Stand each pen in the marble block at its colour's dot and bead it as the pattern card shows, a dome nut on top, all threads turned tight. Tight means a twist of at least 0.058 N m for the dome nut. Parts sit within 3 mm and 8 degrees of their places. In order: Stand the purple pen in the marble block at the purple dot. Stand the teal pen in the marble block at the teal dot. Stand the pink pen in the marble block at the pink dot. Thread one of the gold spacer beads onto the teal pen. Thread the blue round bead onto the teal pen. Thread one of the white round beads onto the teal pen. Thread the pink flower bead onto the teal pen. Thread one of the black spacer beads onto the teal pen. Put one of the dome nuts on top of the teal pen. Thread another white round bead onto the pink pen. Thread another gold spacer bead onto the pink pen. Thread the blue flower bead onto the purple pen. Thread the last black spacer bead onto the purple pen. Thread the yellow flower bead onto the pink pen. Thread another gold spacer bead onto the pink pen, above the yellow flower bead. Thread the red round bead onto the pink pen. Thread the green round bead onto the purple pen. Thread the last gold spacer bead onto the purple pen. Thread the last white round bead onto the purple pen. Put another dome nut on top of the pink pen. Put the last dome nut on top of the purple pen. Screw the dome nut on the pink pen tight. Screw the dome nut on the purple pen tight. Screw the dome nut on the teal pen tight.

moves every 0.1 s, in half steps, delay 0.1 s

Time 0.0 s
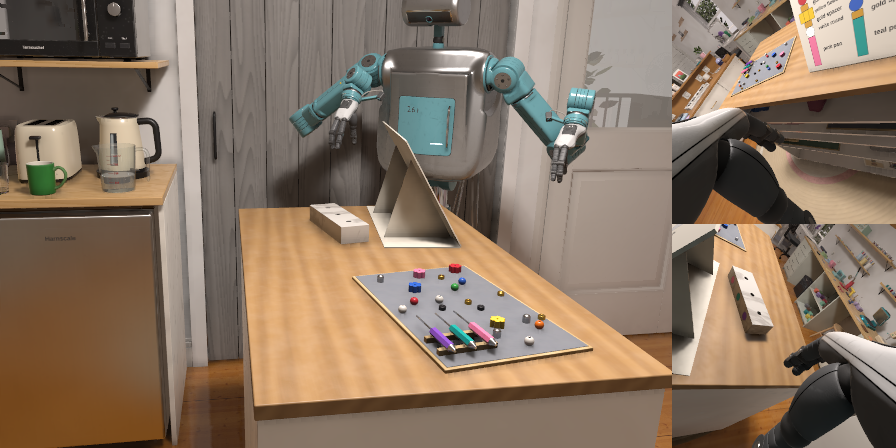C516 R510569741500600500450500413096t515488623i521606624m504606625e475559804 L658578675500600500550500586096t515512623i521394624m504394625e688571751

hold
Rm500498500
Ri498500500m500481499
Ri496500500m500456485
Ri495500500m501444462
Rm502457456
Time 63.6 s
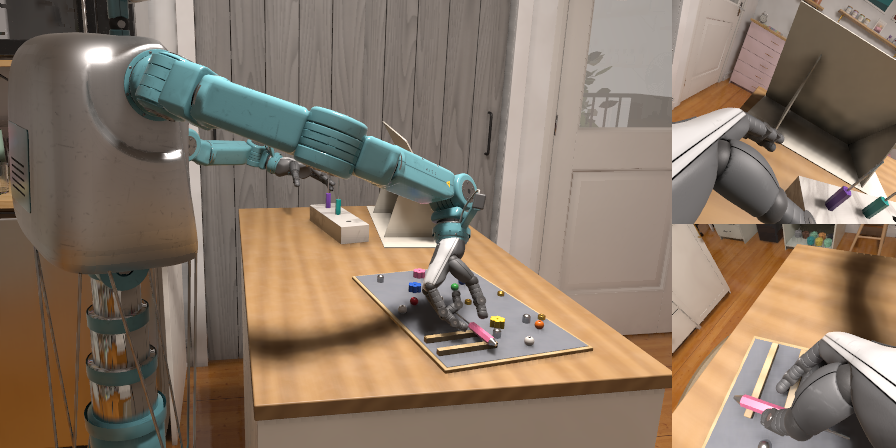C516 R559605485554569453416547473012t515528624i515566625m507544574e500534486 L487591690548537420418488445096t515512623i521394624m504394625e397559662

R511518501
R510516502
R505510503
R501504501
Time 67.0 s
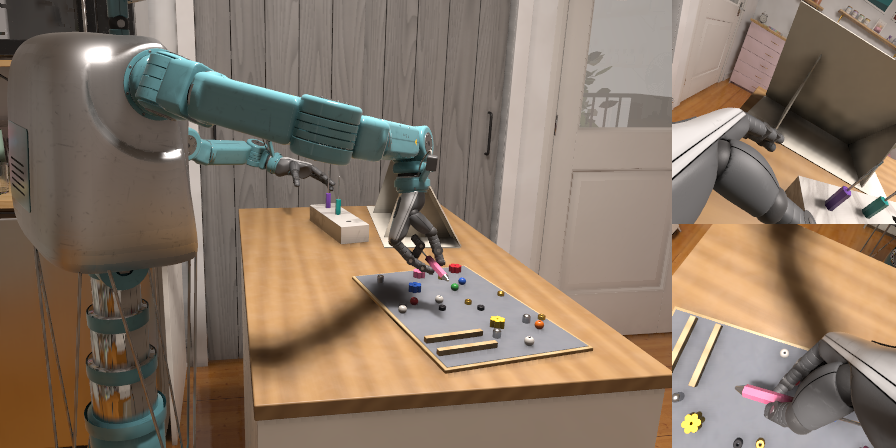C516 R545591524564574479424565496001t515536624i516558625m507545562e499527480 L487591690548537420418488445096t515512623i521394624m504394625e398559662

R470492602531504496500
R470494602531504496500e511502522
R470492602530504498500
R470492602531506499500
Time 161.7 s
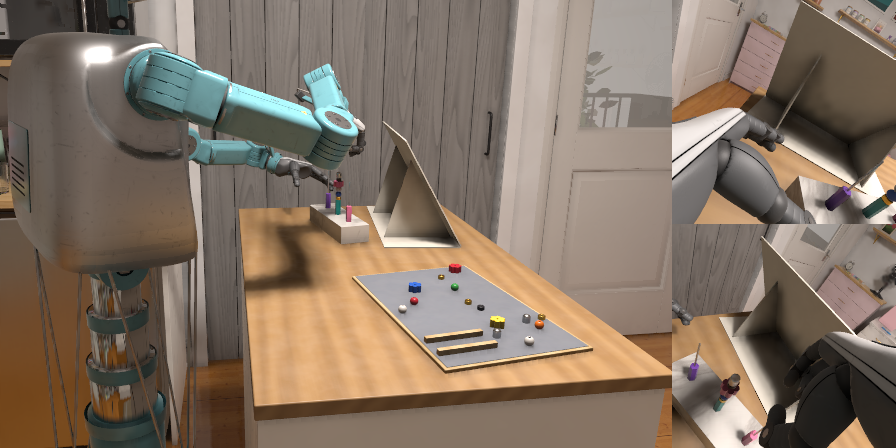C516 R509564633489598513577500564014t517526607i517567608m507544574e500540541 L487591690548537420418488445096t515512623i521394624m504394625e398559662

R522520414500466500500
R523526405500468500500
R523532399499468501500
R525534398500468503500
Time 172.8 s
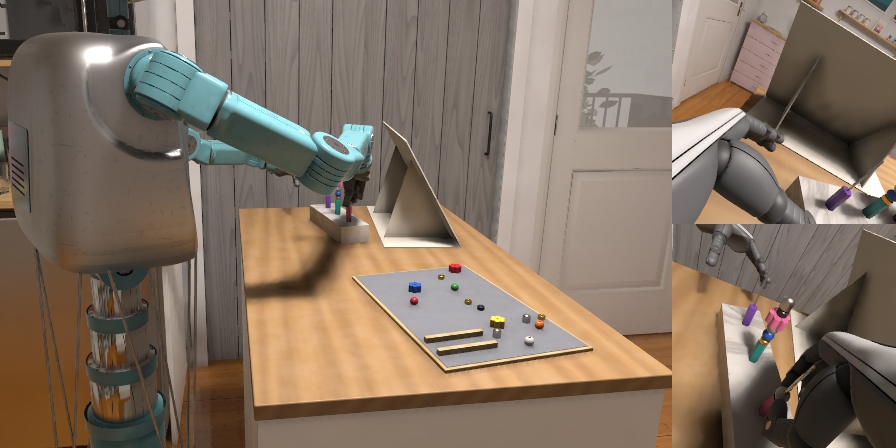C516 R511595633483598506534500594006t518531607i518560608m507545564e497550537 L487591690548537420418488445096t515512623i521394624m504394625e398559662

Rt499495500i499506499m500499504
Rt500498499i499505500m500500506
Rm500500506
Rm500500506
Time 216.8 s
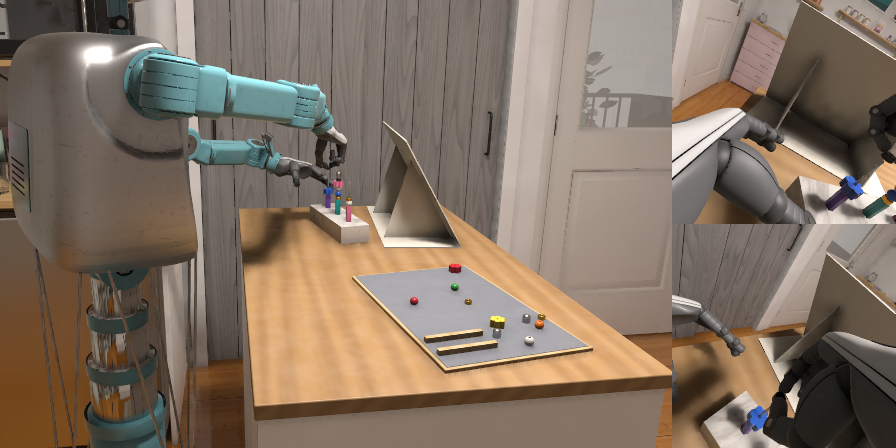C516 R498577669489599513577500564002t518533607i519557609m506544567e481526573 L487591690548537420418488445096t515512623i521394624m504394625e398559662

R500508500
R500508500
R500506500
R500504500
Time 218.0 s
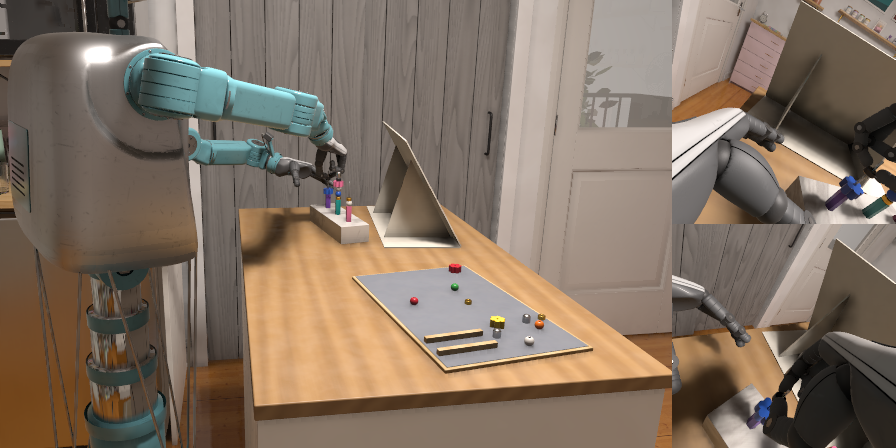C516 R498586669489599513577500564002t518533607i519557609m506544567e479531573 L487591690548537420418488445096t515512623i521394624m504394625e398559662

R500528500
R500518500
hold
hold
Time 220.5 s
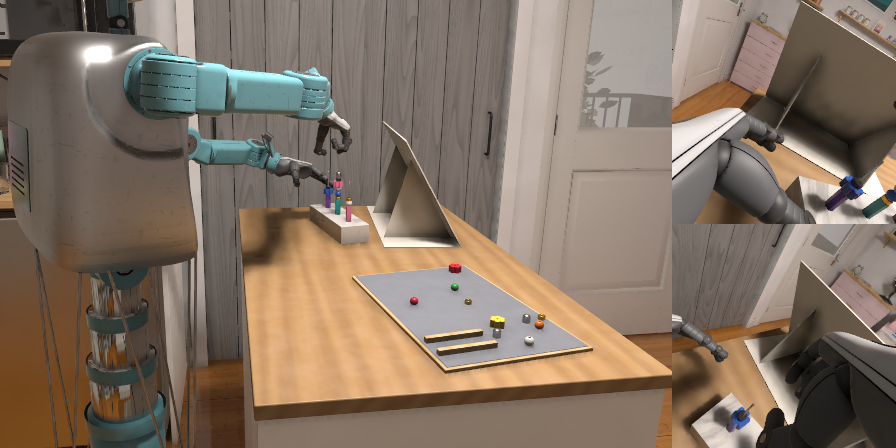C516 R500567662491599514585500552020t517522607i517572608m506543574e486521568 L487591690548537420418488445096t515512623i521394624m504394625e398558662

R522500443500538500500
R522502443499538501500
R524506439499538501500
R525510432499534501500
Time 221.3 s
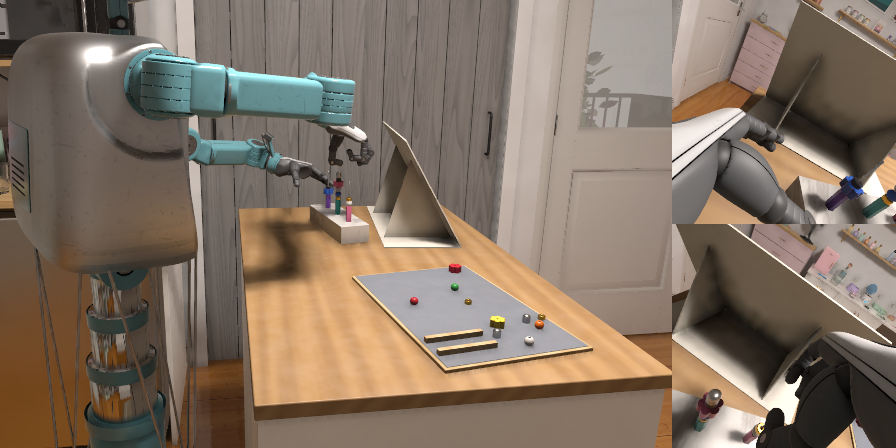C516 R513571631499598518600500504020t517522607i517572608m506543574e500522549 L487591690548537420418488445096t515512623i521394624m504394625e398559662

R540526398499528501500
R540524398499528501500
R540526398499528501500e519510427
R540524398499528501500e516502424
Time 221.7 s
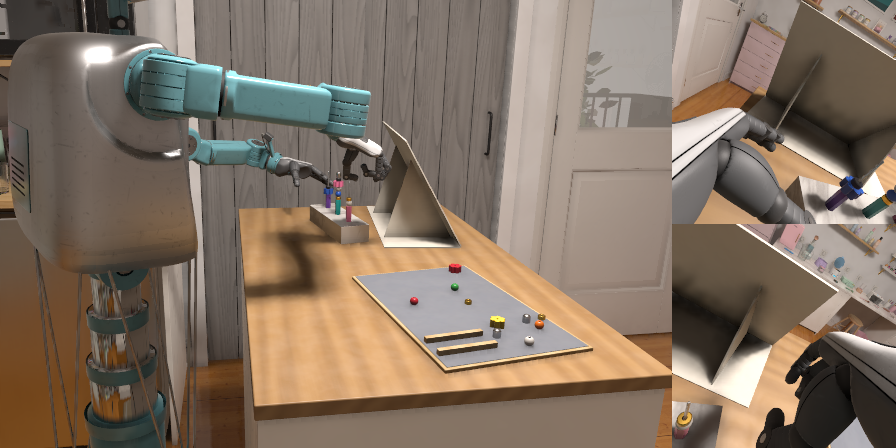C516 R522576609503598517599500484020t517522607i517572608m506543574e506526533 L487591690548537420418488445096t515512623i521394624m504394625e398559662

R540524398499528501500
R540526398499528501500
R542526399499528499500
R542524399499528499500
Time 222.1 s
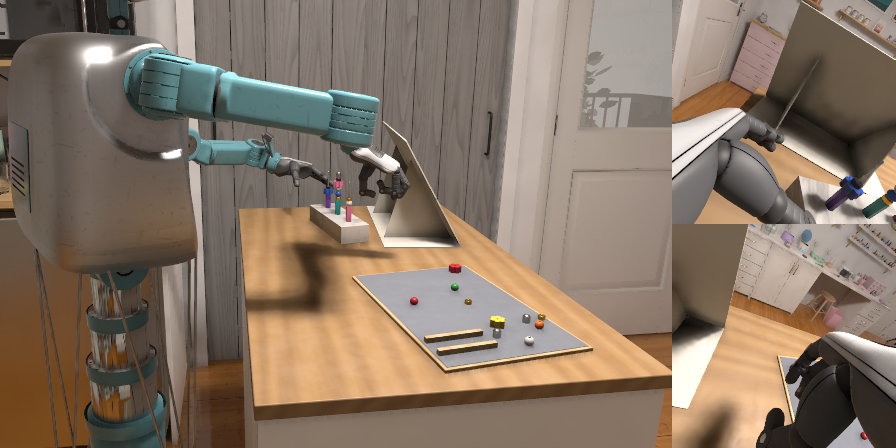C516 R531581587506599516593500464020t517522607i517572608m506543574e508528516 L487591690548537420418488445096t515512623i521394624m504394625e398559662

R539524399500528500500e496500432
R539524399499530501500
R540524398499530501500
R540524398500528500500
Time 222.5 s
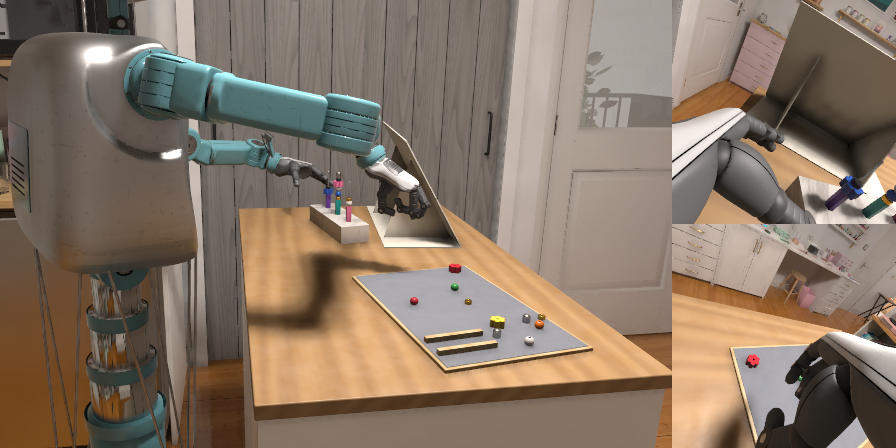C516 R540586566509599514583501444020t517522607i517572608m506543574e506528501 L487591690548537420418488445096t515512623i521394624m504394625e398559662

R540524398500528500500
R542524399500528500500e485494447
R540524400499528499500e485492452
R542522399499528499500e484496458
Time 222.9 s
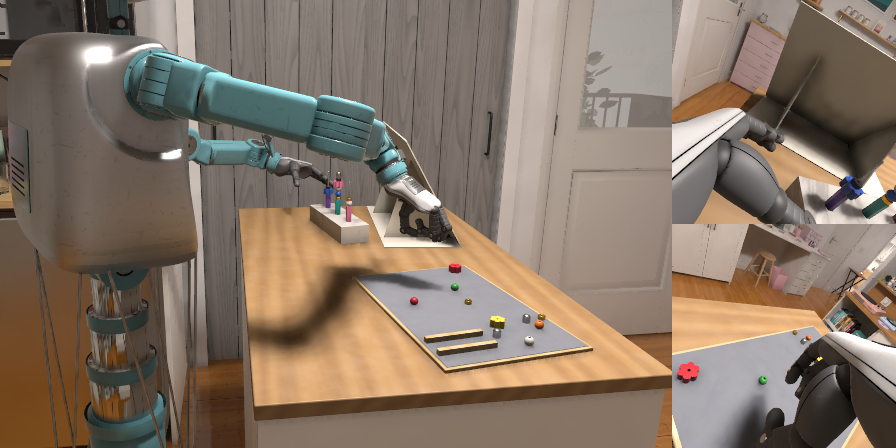C516 R549592544512599512570501429020t517522607i517572608m506543574e503528489 L487591690548537420418488445096t515512623i521394624m504394625e398559662

R540524398500528500500e483498459
R540524398500528500500e484498464
R540524398500528500500e487500474
R540526398500528500500e489500478
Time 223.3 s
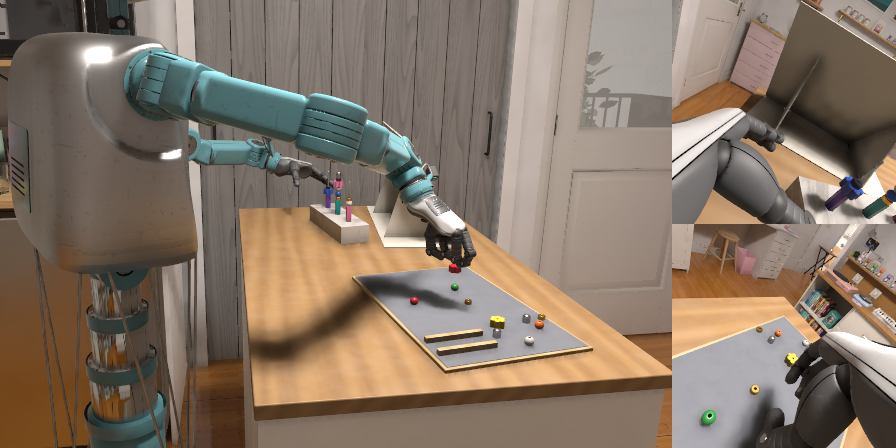C516 R558597522514599510554501416020t517522607i517572608m506543574e499528481 L487591690548537420418488445096t515512623i521394624m504394625e398559662

R537526403499530499500
R535530410499534499500
R530530425500536500500
R523528442500532500500
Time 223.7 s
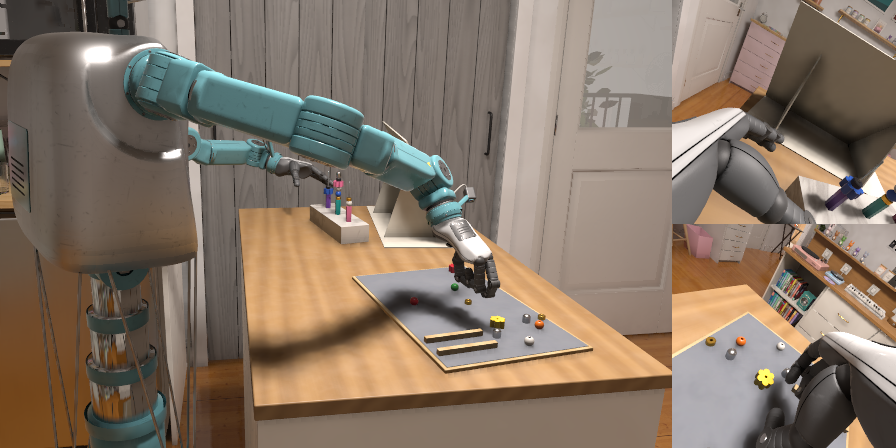C516 R566603503515599506531501405020t517522607i517572608m506543574e499529481 L487591690548537420418488445096t515512623i521394624m504394625e398559662

R515520463499522499500
R507510483499512499500
hold
hold
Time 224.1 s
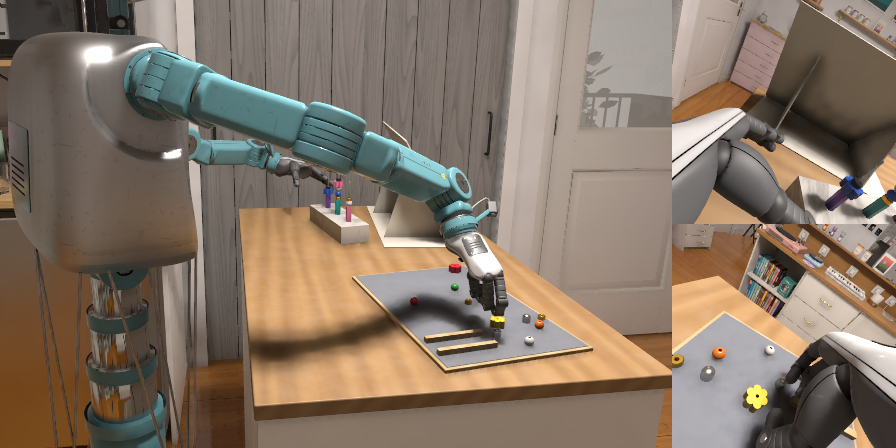C516 R568606498516599504521501402020t517522607i517572608m506543574e499531483 L487591690548537420418488445096t515512623i521394624m504394625e398559662

R515512505
R528526507
R524530509499502499500
R512528505
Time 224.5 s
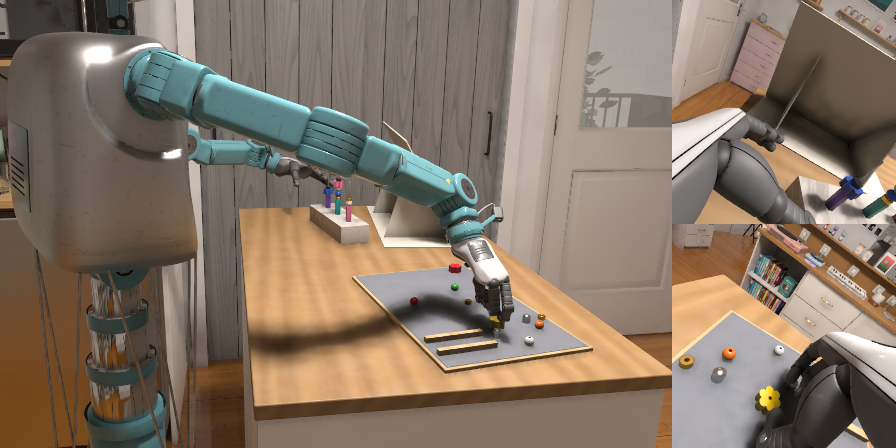C516 R572610499517599503520500402020t517522607i517572608m506543574e501534489 L488591690548537420418488445096t515512623i521394624m504394625e398559662

R504524502
R500520500
R500512500
hold
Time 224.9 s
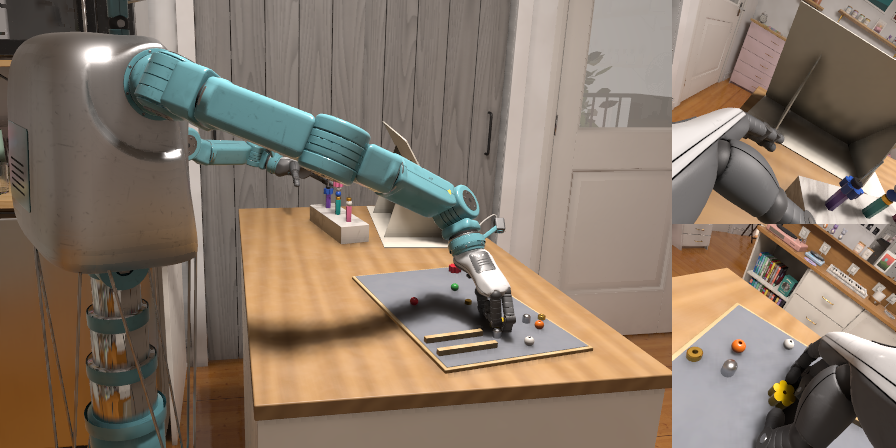C516 R573614499517598503520500402020t517522607i517572608m506543574e501537491 L487591690548537420418488445096t515512623i521394624m504394625e398559662

R500500500
Rm500500501
Rt500503500i500497500
Rt500505500i500495500
hold
Ri500495500
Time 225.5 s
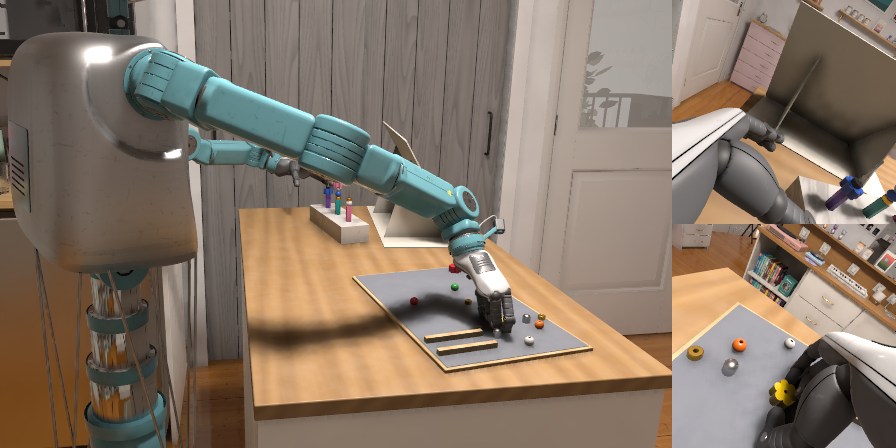C516 R573614500517598503520500402015t517525607i517568608m506543575e501537491 L487591690548537420418488445096t515512623i521394624m504394625e398559662

Ri500495500
Rt500501499
Rt500499499i500499499m500500499
Rt500501498i500498498m500500497
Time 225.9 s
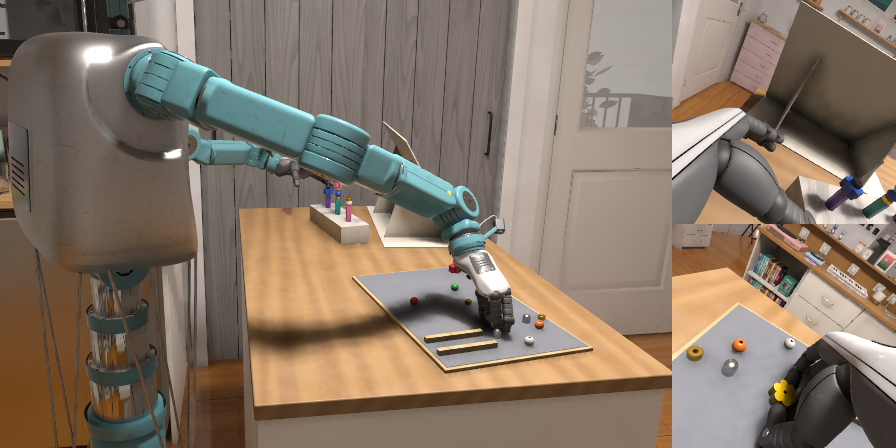C516 R573614499517598503520500402012t517527607i517565608m506543575e501537491 L487591690548537420418488445096t515512623i521394624m504394625e398559662

hold
Rt501504499i501497499m500500497
Rt500502500i500498500m500500497
Rm500500497
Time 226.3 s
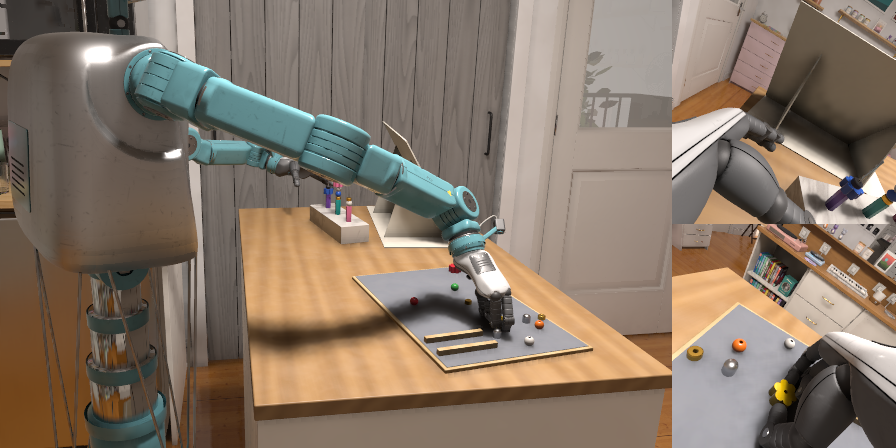C516 R573614499517598503520500402011t517527606i518565607m507543571e501537491 L487591690548537420418488445096t515512623i521394624m504394625e398559662

Rm500500497
R500498500
R500490500
R500478500
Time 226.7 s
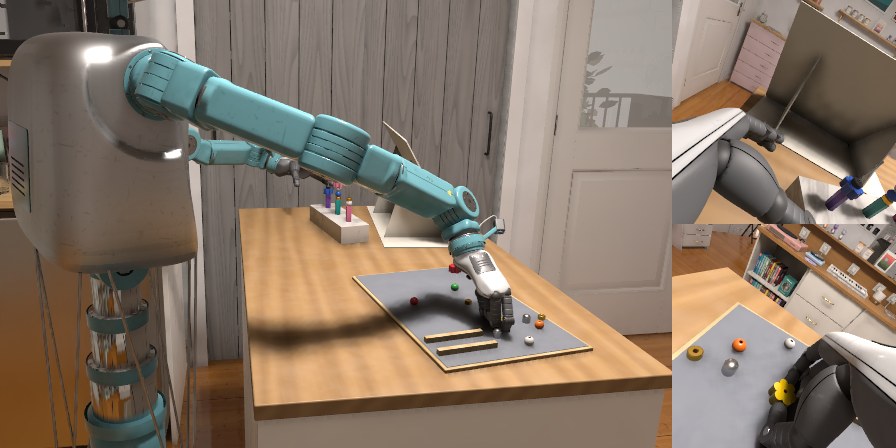C516 R573614499517598503520500402011t517528606i517565608m507543568e501536491 L487591690548537420418488445096t515512623i521394624m504394625e398559662

R500458500500498500500
R500436503500494500500e500464473
R498414507501488501500e498454464
R495398510500482503500
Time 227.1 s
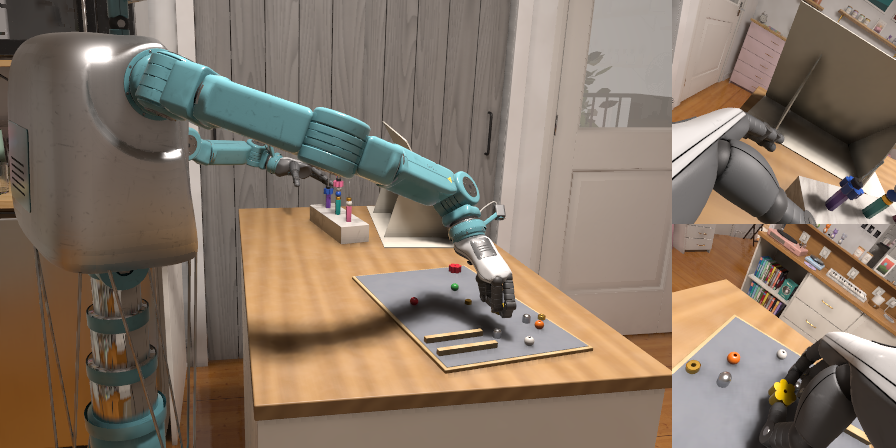C516 R573603500517598504523500403011t517528606i517565608m507543568e501529485 L487591690548537420418488445096t515512623i521394624m504394625e398559662

R494392511499480501500
R495390512500478500500
R495390512500478500500i500497499
R496390511500478500500t501502499i501495498m500501499
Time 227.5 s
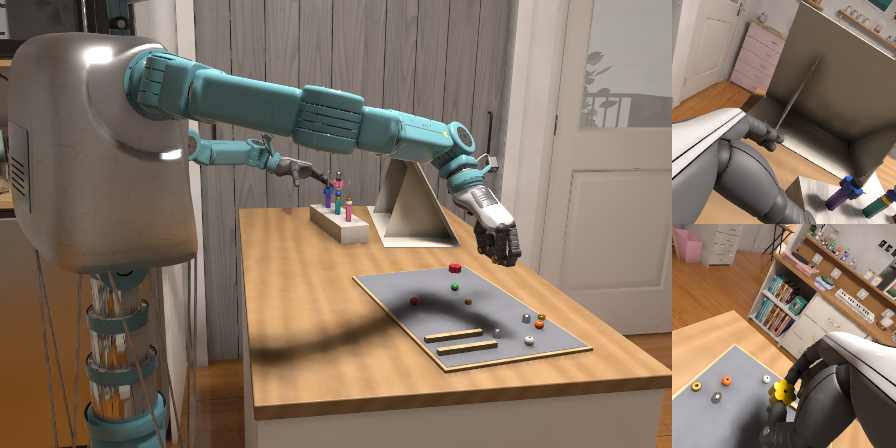C516 R572580503516598506538499407011t517528606i517565608m507543568e498521476 L487591690548537420418488445096t515512623i521394624m504394625e398559662

R496390511501480501500m500501498
R495390512501480501500t500503499
R495390512500480500500m500500498e495468491
R495392512500478500500t499502499
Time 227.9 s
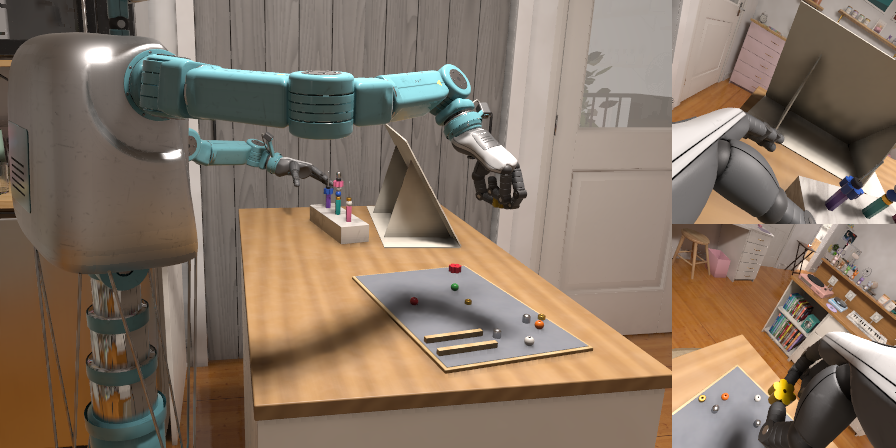C516 R571556505515598509552500414011t518528606i518564607m507544566e496515473 L487591690548537420418488445096t515512623i521394624m504394625e398559662

R490402525500476500500
R483418539499474501500
R476446561499468501500
R470474577500464500500
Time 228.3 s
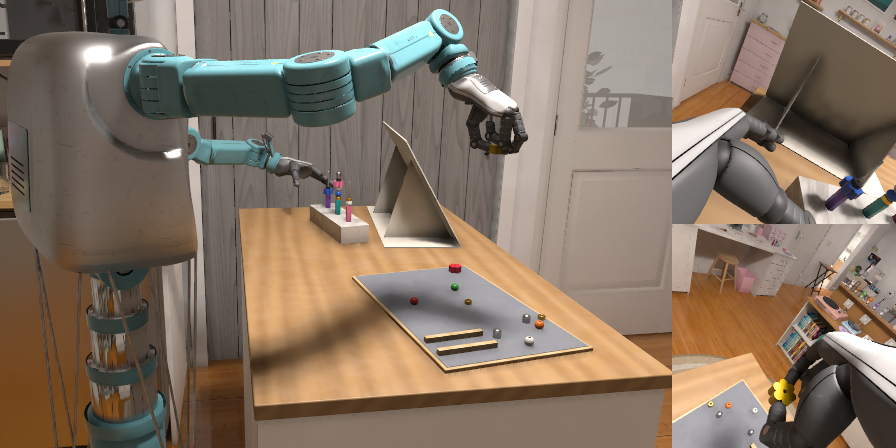C516 R568536512513599511567499426011t517528606i518564608m507544565e496511474 L487591690548537420418488445096t515512623i521394624m504394625e398558662

R463492588500462500500
R460498594501462501500
R460502597501462501500
R460502597500462500500e514490522
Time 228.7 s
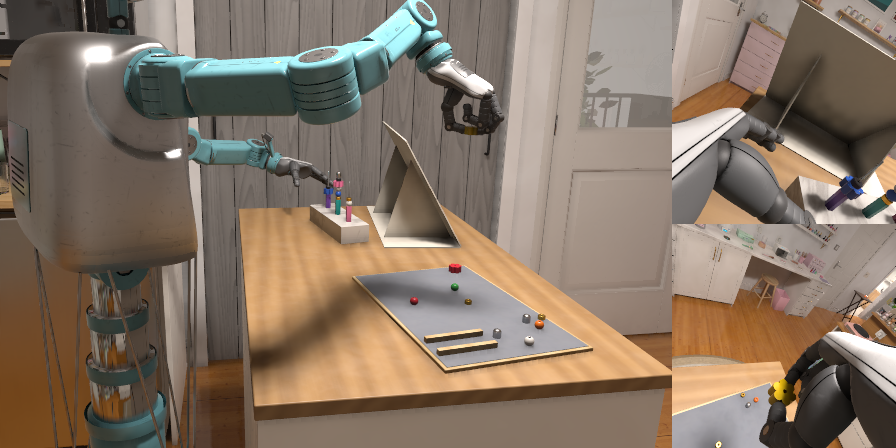C516 R559535531509599514585500447011t517528607i518564608m507544565e499511478 L487591690548537420418488445096t515512623i521394624m504394625e398559662

R460500597500460500500e513490523
R460498594501462501500
R460500594501462501500
R462500595501462501500
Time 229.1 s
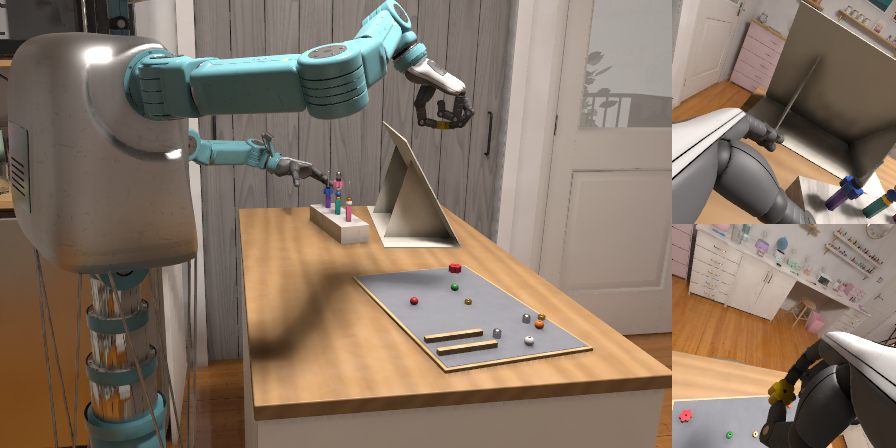C516 R550535551505599516596500473011t517528607i518564608m507544565e502510485 L487591690548537420418488445096t515512623i521394624m504394625e398559662

R460500597501462501500
R460500597500460500500
R462500595500460500500
R462500595503462500500e514494552
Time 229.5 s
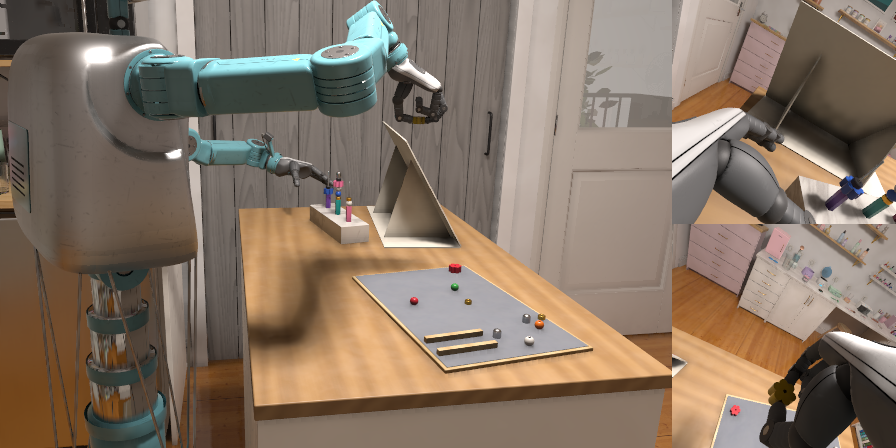C516 R541535572500599516600500502011t517528607i518564608m507544565e506510495 L487591690548537420418488445096t515512623i521394624m504394625e398559662

R460500597503462500500e512494553
R459500595500462500500e511494557
R460500597500462500500
R462500595501462499500
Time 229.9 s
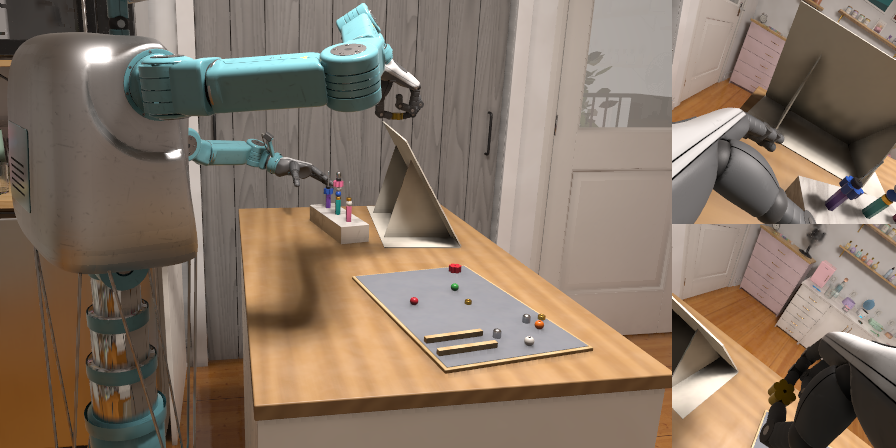C516 R532535592495599516596500530011t517528607i518564608m507544565e508508508 L487591690548537420418488445096t515512623i521394624m504394625e398559662

R462502595501462501500
R462500595501462501500
R462508590501460499500
R465520581501462499500
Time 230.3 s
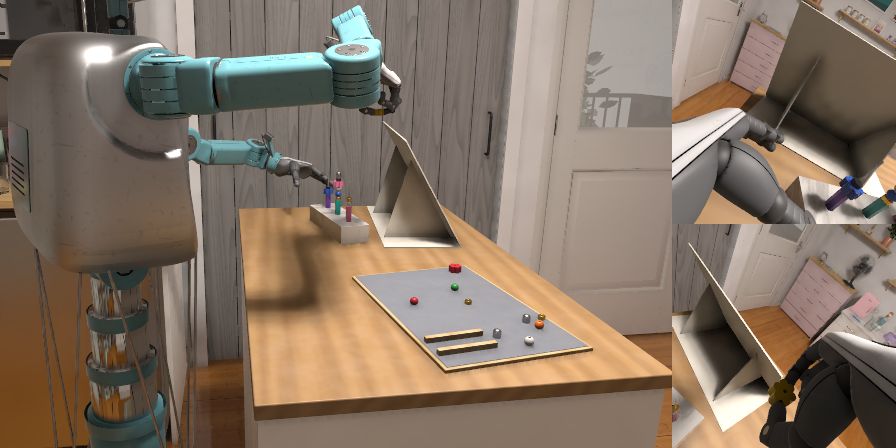C516 R524535612490599514583500555011t517528607i518564608m507544565e508509523 L487591690548537420418488445096t515512623i521394624m504394625e398559662

R473548566501466501500e496520541
R480576550501472501500
R487598533501476499500
R491606524501476499500
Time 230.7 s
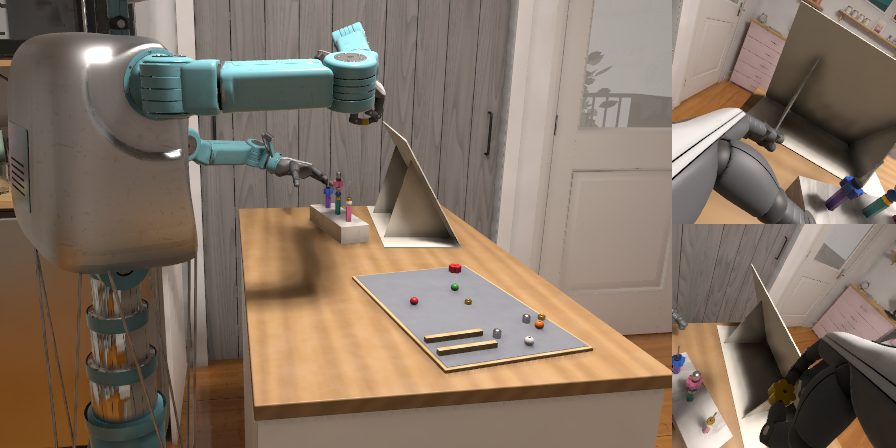C516 R518547625487599511568501574011t517528607i518564608m507544565e507516530 L487591690548537420418488445096t515512623i521394624m504394625e398559662

R492610521503476500500
R490608519500478500500
R493592517500482500500e492540509
R495570512500486500500
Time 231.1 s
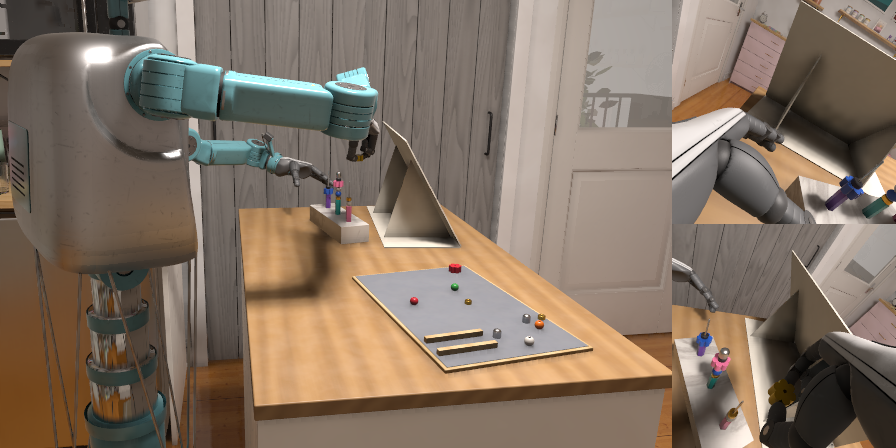C516 R516570630485599509554501584011t517528607i518564608m507544565e506528532 L487591690548537420418488445096t515512623i521394624m504394625e398559662

R498540507501492499500
hold
hold
hold
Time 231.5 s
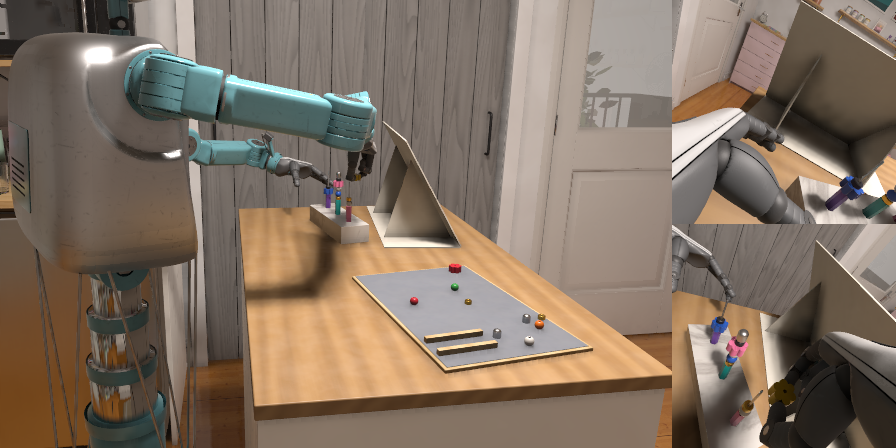C516 R515577631485599509550500587011t517528607i518564608m507544565e505530533 L487591690548537420418488445096t515512623i521394624m504394625e398559662

R493500504
R484502509500500503500
R480504510
R482502510
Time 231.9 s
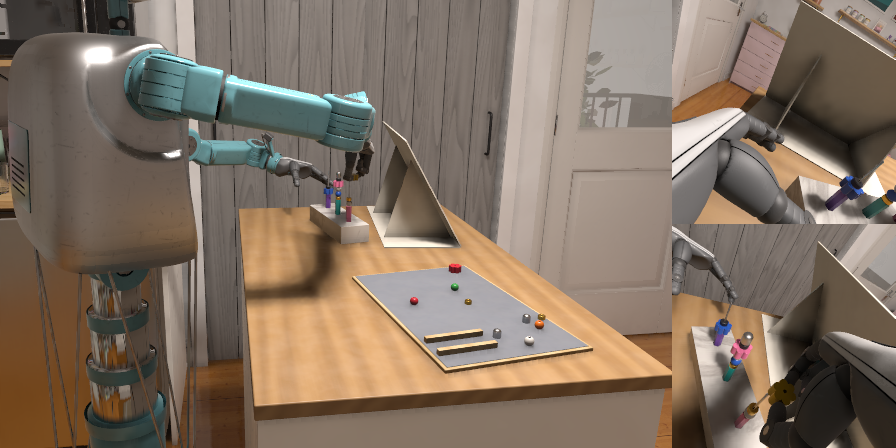C516 R513577632484598509550500587011t517528607i518564608m507544565e505531534 L487591690548537420418488445096t515512623i521394624m504394625e398559662

R490502506
R497504503
R500506500
R500506500
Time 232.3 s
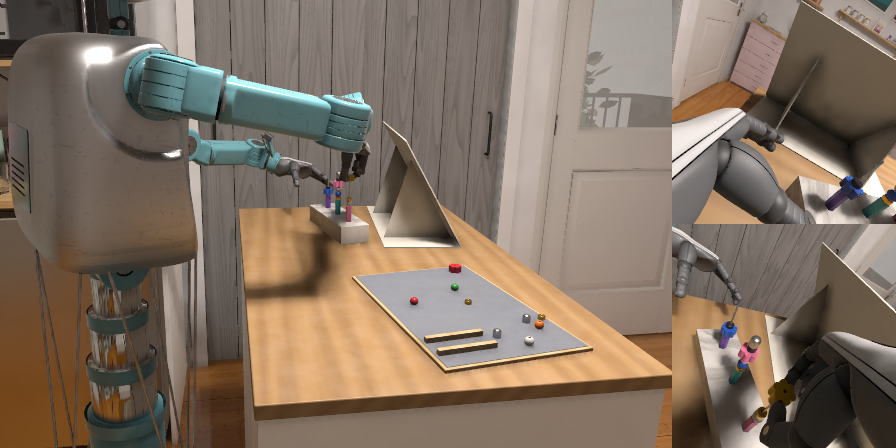C516 R511578633484598509550500587011t517528607i518564608m507544565e504531535 L487591690548537420418488445096t515512623i521394624m504394625e398559662

R500506500
R500506500
hold
R500502500
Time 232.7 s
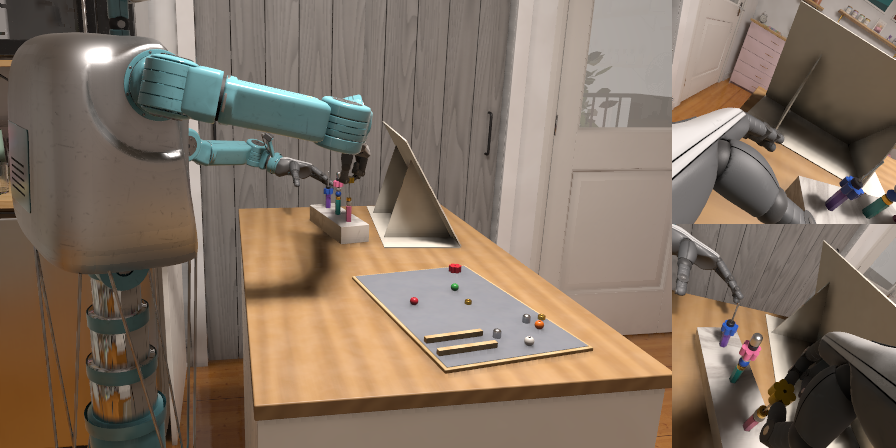C516 R511579633484598509550500587011t517528607i518564608m507544565e504532535 L487591690548537420418488445096t515512623i521394624m504394625e398559662

hold
hold
R500520500
R501538499
R501544499
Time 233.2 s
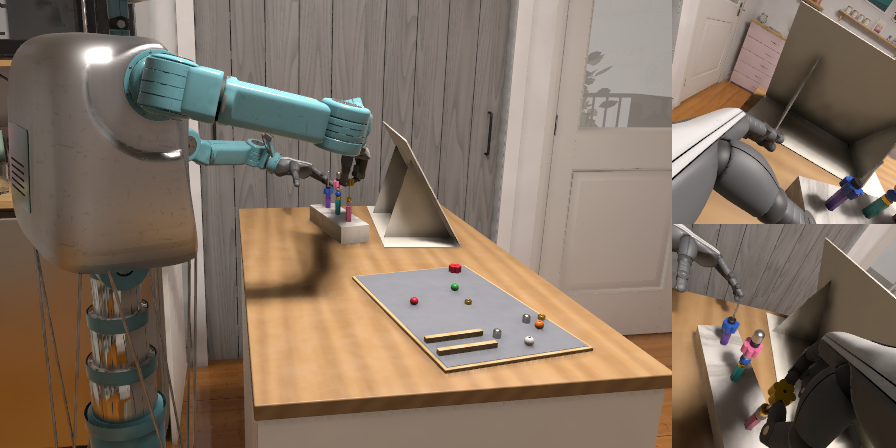C516 R511583633484598509550500587011t517528607i518564608m507544565e504534535 L487591690548537420418488445096t515512623i521394624m504394625e398559662

R500538500
R499524499
R500508500
hold
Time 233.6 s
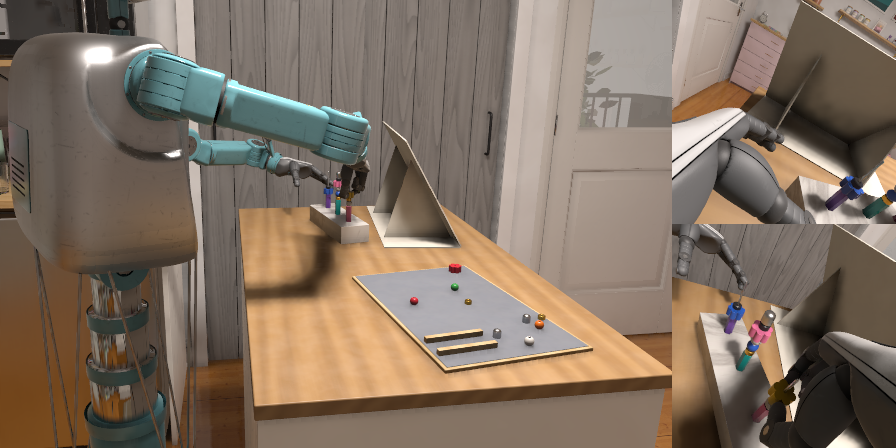C516 R511589633484598509550500587011t517528607i518564608m507544565e503536535 L487591690548537420418488445096t515512623i521394624m504394625e398559662

hold
Rt500501499i500498499
Rt499500500i500499500
Rt500499500i500501500
Rt500498500i500502500
